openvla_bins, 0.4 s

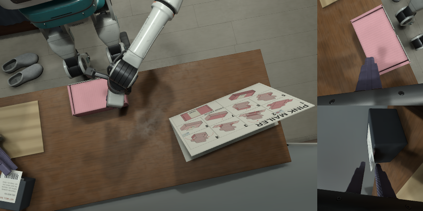R -556 240 888, 68 73 3, 3 -7 100, 26. L -178 -27 866, -33 22 92, 5 -97 25, 0. Camera 997, 0 -15 -99

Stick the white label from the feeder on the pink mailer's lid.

128 128 128 128 128 128 0 128 128 128 128 128 128 0
